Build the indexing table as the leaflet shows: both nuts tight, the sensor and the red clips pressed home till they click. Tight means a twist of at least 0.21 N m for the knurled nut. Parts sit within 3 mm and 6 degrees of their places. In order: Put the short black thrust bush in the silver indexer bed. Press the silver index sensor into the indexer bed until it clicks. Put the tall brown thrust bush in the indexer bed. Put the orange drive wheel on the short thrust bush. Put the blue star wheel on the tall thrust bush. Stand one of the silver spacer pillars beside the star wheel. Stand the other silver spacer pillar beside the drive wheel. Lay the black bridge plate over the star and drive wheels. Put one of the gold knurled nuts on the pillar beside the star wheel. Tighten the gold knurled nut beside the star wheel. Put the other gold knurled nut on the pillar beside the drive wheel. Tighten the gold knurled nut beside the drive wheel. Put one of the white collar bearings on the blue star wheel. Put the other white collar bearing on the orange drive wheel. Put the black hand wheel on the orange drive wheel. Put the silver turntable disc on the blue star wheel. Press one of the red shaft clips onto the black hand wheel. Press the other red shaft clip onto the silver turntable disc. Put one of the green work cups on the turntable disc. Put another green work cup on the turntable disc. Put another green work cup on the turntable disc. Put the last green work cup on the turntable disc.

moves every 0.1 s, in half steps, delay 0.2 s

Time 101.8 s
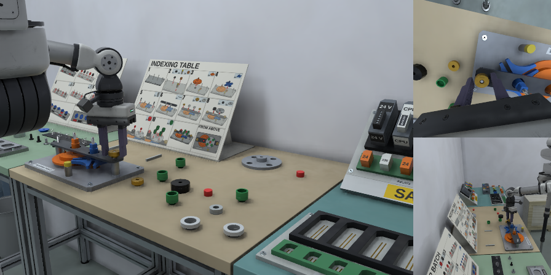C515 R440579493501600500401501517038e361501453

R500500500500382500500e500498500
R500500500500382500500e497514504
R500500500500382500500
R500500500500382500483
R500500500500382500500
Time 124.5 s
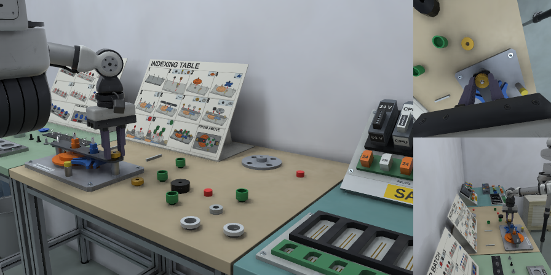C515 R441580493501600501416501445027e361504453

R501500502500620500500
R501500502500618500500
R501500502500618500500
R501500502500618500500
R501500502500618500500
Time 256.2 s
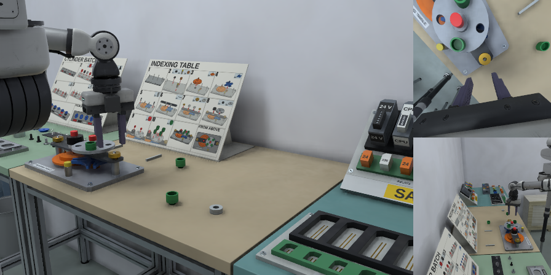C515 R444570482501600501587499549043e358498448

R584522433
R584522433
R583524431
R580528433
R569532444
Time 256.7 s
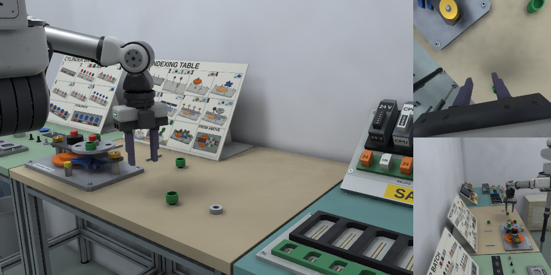C515 R465576464501600500587499549043e374497463

R556532456
R536528471
R521526484
R508516493
hold
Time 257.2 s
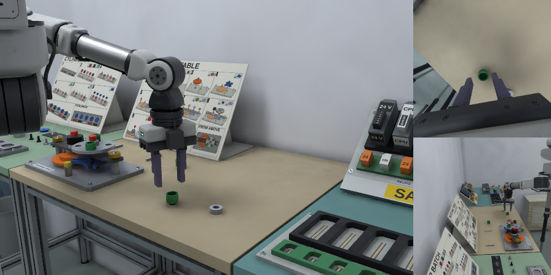C515 R479583453501600500587499549043e394499474

R500500500
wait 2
R500508500
R499516498
R499524498
R500528500
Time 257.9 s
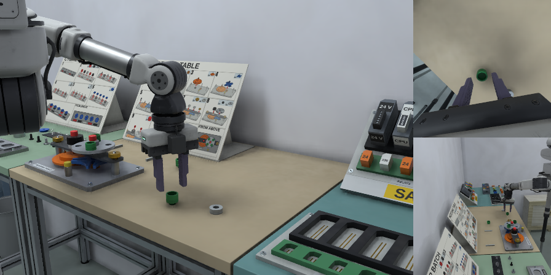C515 R479585452501600500587499549043e395500475

R500526500
R500520500
R500510500
hold
hold
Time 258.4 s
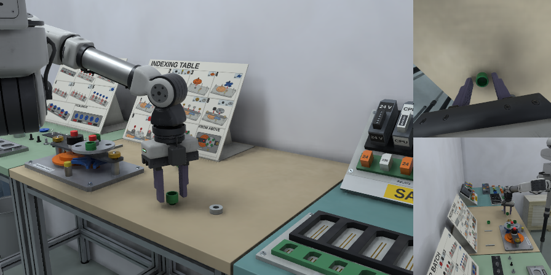C515 R479591452501600499587499549043e397504477

R500500500500500500474
hold
hold
hold
hold
hold
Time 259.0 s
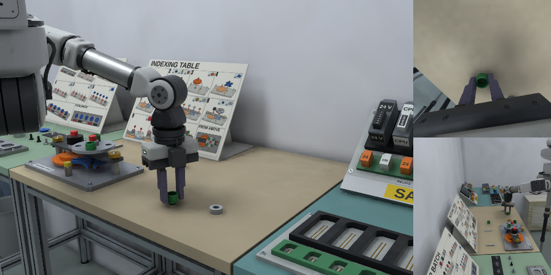C515 R479592452501600499587499549026e397504477

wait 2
R497484504500496500500
R493466513500492500500
R483456539500488500500
R470454567500484500500
R460460586500482500500
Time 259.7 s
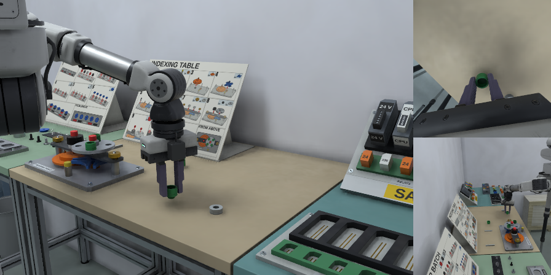C515 R478587454501600500586499552026e395502476

R455466593500480500500
R450470596498480501500
R445470594500482500500
R439472588501482502500
R432472583501482502500
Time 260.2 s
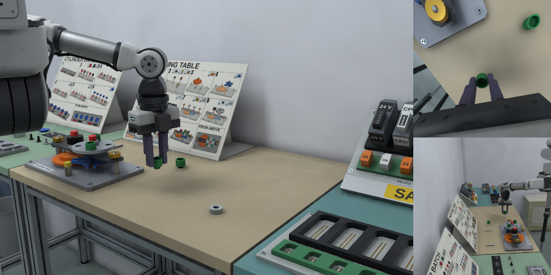C515 R469579474501600499577499564026e381498468

R426472577500482500500
R419472572500482500500
R415476565501482502500
R415480561501480502500
R424490553501480502500
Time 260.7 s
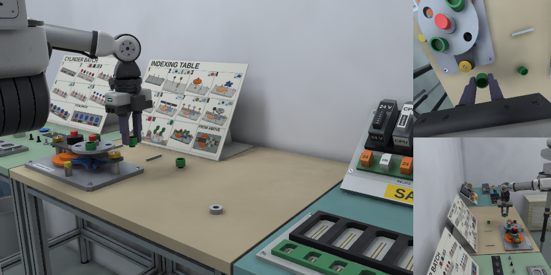C515 R449571497501600500565499576026e369497459

R437500544500482500500
R459512529500486500500
R479516516500490500500
R494512506
R498506501
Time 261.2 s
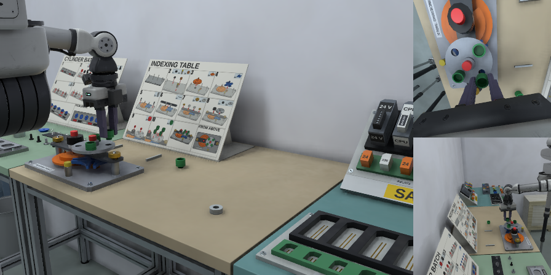C515 R434570508501600500552500585026e363498453

hold
hold
hold
R500504500
R500508500503500501500
R500512500
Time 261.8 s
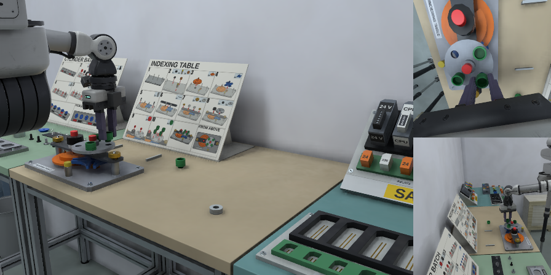C515 R433572508501600500551500586026e363499453

R499512498
R500510500
R500506500
R500504500
R500506500
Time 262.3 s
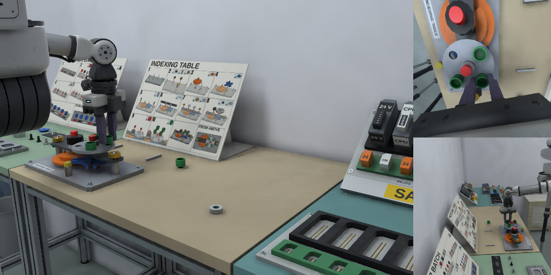C515 R433574508501600501551499586026e362499453

R500506500
R500504500
hold
hold
R500500500500500500510
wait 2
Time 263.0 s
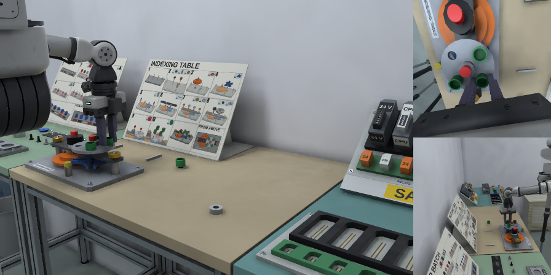C515 R433575508501600501551499586026e362500454

hold
hold
hold
R500494500
R500478500
R511464496
